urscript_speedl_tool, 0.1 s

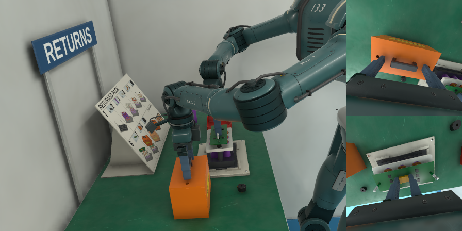R 79 481 1143, 0 100 1, 12 -1 99, 25. L -31 478 916, 0 100 0, 12 0 99, 100. Base. Camera 593, -5 34 94, 99 15 0

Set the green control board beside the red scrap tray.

speedl(in_tool([0.001, 0.000, -0.034, 0.00, 0.00, 0.00]), a=5) # right
rq_move(216) # right
speedl(in_tool([0.000, 0.000, 0.000, 0.00, 0.00, 0.00]), a=5) # left
rq_move(24) # left
set_base([0.000, 0.000, 0.00])
